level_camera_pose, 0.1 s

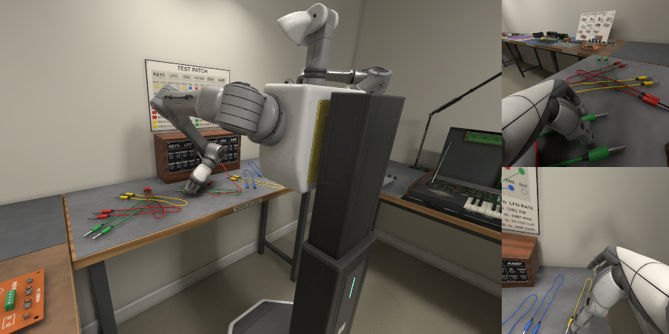R 173 116 1274, -25 97 -6, -22 0 98, 73, tips 9 -10 133, 17 112 134, 7 47 80, -11 43 72. L -273 446 927, -54 84 -1, -2 0 100, 3, tips 17 -36 122, 19 -65 124, 7 -47 80, -11 -43 71. Base. Camera 451, 2 32 95, 100 -6 0
R543529568475597494478500598073t500500500i500500500m500500500r500500500 L432611482446584499498500600003t500500500i500500500m500500500r500500500 B500500500

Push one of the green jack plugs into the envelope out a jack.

R543529568475597494478500598074 L432611482446584499498500600000t501497500i501505500
